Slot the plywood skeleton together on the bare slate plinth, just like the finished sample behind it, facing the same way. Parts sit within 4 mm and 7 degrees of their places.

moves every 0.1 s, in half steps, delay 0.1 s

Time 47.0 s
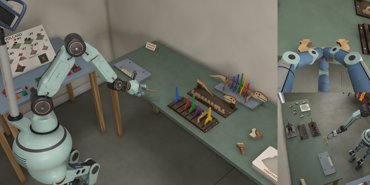C539 R488801630568557546545518412002t500491646i506502646m489506647e402692591

R501474503465490496500m512492493
R500474500467490498500
R499472502467490498500
R502474501466490500500
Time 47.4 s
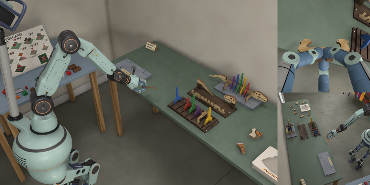C539 R488796630566566536552495415002t500491646i506502646m489506647e395688591

R501474503467488503500
R501472503467488503500
R503470499467488503500i492497495
R502472501468486505500
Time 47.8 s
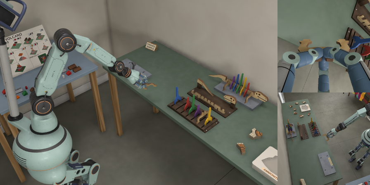C539 R488790630562574524560475424002t500491646i506502646m489506647e390685591

R501470503469484508500
R501470503470484510500
R502470501472484513500
R502472501472482513500
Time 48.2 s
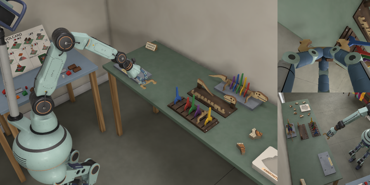C539 R488785630556581515569464437002t500491646i506502646m489506646e388684591

R502472501473480515500
R502470501475480516500
R504470501478480518500
R504470501480480518500t500507496i492497496
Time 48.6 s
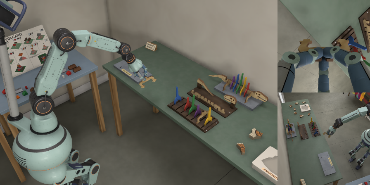C539 R488778630544590504582462458002t500491646i506502646m489506646e389685592

R503470499480478520500
R502470501481478521500
R502472501485478522500
R502472501488476521500
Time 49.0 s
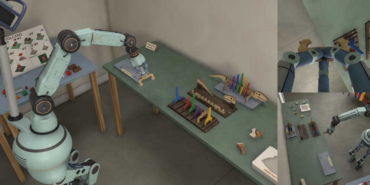C539 R488772630530595497593471477002t500492645i506502646m489506646e394688594

R503474499490474522500
R503472499492474522500
R503472499493474523500
R502474501494474521500
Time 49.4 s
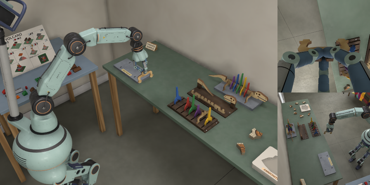C539 R488765630514599495599486498002t500492645i506502646m489506646e400693595

R502478501497476518500
R503484499499482515500
R501490498499488508500
hold
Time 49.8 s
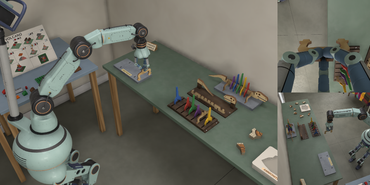C539 R488761630503600494599498514002t500492645i506502646m489506646e407700597

hold
hold
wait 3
B503497501
B509493503
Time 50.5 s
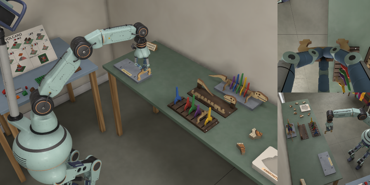C539 R488761630503600494599498515002t500492645i506502646m489506646e408701597

B515488505
B520483506
B526479508
Rt501508496i493498496 B531475510
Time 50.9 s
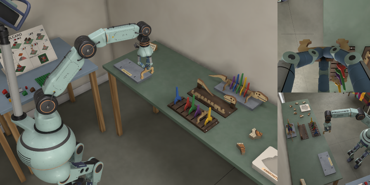C539 R494761633503600494599498517002t500492645i506502646m489506646e415700599

B535472511
B539469512
B542466513
B544465514
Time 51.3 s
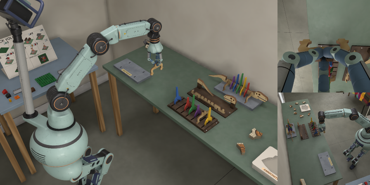C539 R511761643503600494598498520002t500492645i507502646m489506647e432700607

B545464515
B545464515
B545463515
B544464514
